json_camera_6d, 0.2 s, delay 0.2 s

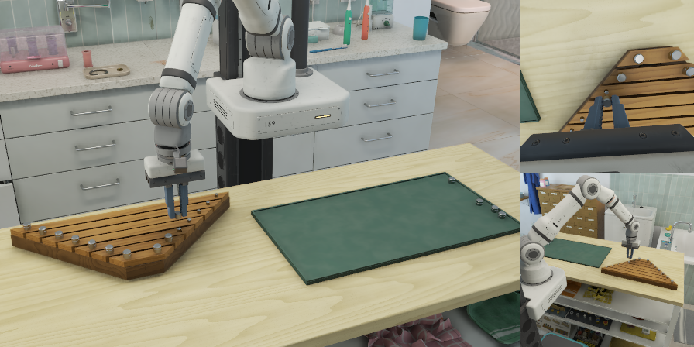R -169 76 1301, 0 89 45, -94 16 -32, 14. Base. Camera 746, 1 -89 -45
{"arm": {"position": [-0.169, 0.076, 1.301], "rotation": [0.353, 0.426, -0.833, -0.935, 0.157, -0.317], "gripper": 0.014}, "base": [0.000, 0.000, 0.000]}

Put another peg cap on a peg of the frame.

{"arm": {"position": [-0.167, 0.085, 1.305], "rotation": [0.353, 0.428, -0.832, -0.936, 0.153, -0.318], "gripper": 0.000}, "base": [0.000, 0.000, 0.000]}
